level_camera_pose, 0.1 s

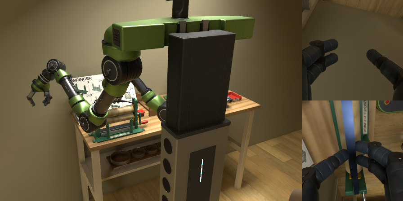R -194 627 1434, -8 99 -8, 47 -4 -88, 7, tips 0 -13 145, 12 11 146, -12 11 146. L -595 610 1348, -28 94 19, -80 -11 -59, 41, tips 0 29 146, 12 -29 147, -12 -29 147. Base. Camera 840, 0 40 92, 100 -1 0
R451657609492599492547496412007t500500500i500500500m500500500 L351652587472594519420489441041t500500500i500500500m500500500 B500500500

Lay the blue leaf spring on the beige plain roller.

R451659609492599492547496412000t500510496i500492497m500492497
